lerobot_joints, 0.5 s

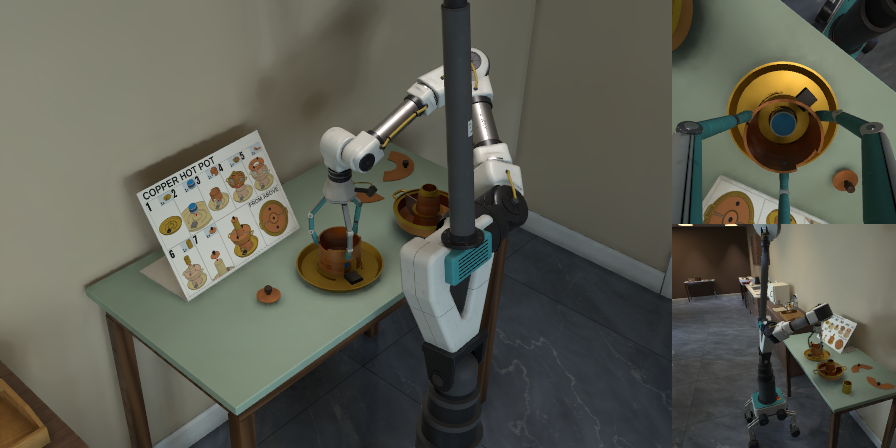R joints 137 38 -121 133 110 -67 -10, 458 -103 85, 0 0 -100, -4 100 0, 102, tips 0 -58 199, 49 29 199, -50 29 199. Torso joints 249. Base. Camera -800 1259 1449, 56 -60 -58, -73 -68 0
{"j1.pos": 136.5, "j2.pos": 38.0, "j3.pos": -120.7, "j4.pos": 133.3, "j5.pos": 109.9, "j6.pos": -67.4, "j7.pos": -9.5, "grip.pos": 58, "thumb_x.pos": 0.0, "thumb_y.pos": -57.7, "thumb_z.pos": 199.1, "index_x.pos": 49.4, "index_y.pos": 28.7, "index_z.pos": 199.3, "middle_x.pos": -49.8, "middle_y.pos": 29.0, "middle_z.pos": 199.3, "t1.pos": 249.1, "forward.pos": 0.0, "left.pos": 0.0, "turn_left.pos": 0.0}

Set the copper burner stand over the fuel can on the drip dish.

{"j1.pos": 134.8, "j2.pos": 38.1, "j3.pos": -122.0, "j4.pos": 134.2, "j5.pos": 106.7, "j6.pos": -65.8, "j7.pos": -8.1, "grip.pos": 60, "thumb_x.pos": 0.0, "thumb_y.pos": -58.9, "thumb_z.pos": 199.1, "index_x.pos": 50.7, "index_y.pos": 29.9, "index_z.pos": 199.4, "middle_x.pos": -51.1, "middle_y.pos": 30.2, "middle_z.pos": 199.3, "t1.pos": 249.2, "forward.pos": -0.1, "left.pos": 0.0, "turn_left.pos": 0.0}
